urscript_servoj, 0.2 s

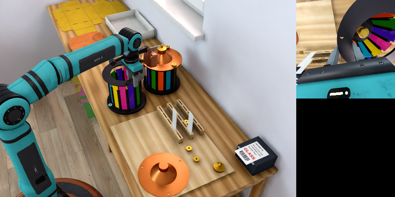R joints -14 -4 101 0 84 14, 599 131 194, 0 0 -100, 1 100 0, 41. Camera 84 -806 1072, 39 62 -68, 83 -56 -3
servoj([-0.2400, -0.0727, 1.7549, -0.0040, 1.4581, 0.2501])
rq_move(159)

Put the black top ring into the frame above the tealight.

servoj([-0.2366, -0.0735, 1.7688, 0.0021, 1.4427, 0.2459])
rq_move(183)
